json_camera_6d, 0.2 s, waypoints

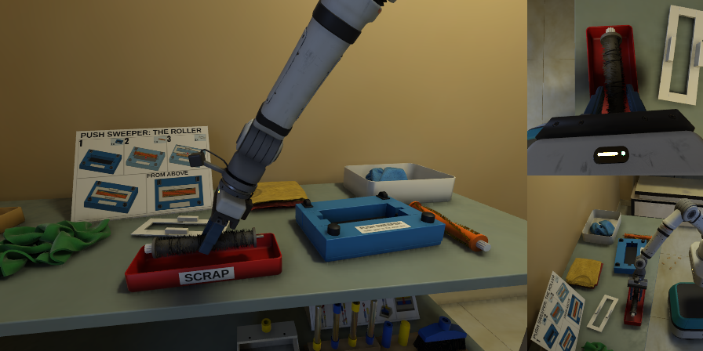R -114 130 476, -48 85 23, -14 -34 93, 40. Base. Camera 316, -3 -96 -27
{"arm": {"position": [-0.114, 0.130, 0.476], "rotation": [-0.865, -0.414, -0.282, -0.143, -0.337, 0.931], "gripper": 0.040}, "base": [0.000, 0.000, 0.000]}

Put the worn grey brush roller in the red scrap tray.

{"arm": {"position": [-0.113, 0.154, 0.483], "rotation": [-0.865, -0.414, -0.282, -0.142, -0.338, 0.930], "gripper": 0.001}, "base": [0.000, 0.000, 0.000]}
